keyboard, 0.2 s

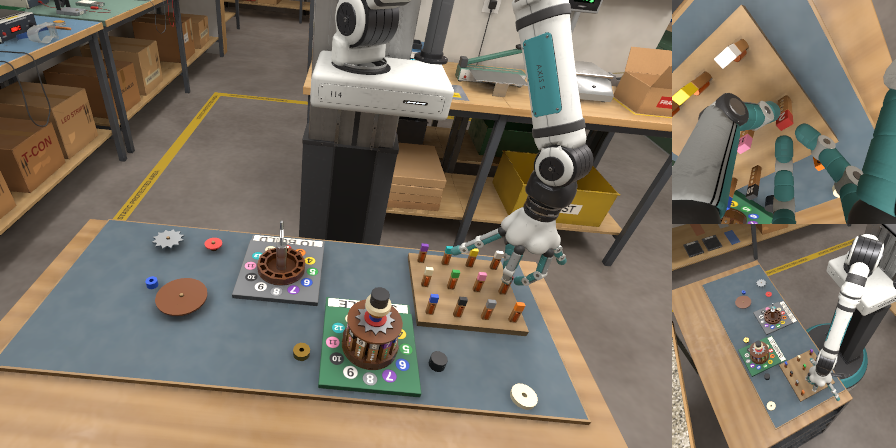R 405 557 610, 0 100 0, -4 0 -100, 23, tips 0 -20 147, 113 -37 129, 11 16 147, -11 16 147, -111 -36 131. Base. Camera 639, 5 60 80, 100 -8 0

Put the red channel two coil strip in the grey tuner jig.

> f7 x7 thumb 0 5 0 middle -3 -4 -1 ring 3 -4 -1
